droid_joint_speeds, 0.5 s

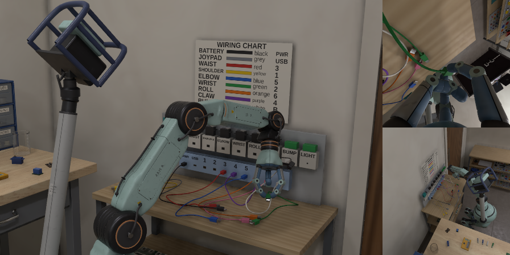R joints 25 21 71 -17 96 132, 407 -269 109, -46 -21 -86, -79 -36 50, 20, tips 0 28 100, 13 2 142, -13 2 142. Torso joints 48. Base. Camera -941 -800 652, 83 51 -22, 53 -85 1

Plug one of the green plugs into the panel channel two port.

[-0.10, -0.35, 0.19, -0.22, -0.26, -0.84, 0.96, 0.000, 0.000, 0.000, 0.000, 0.000, 0.000, 0.000, 0.000, 0.000, 0.000, 0.000, 0.000, 0.000]
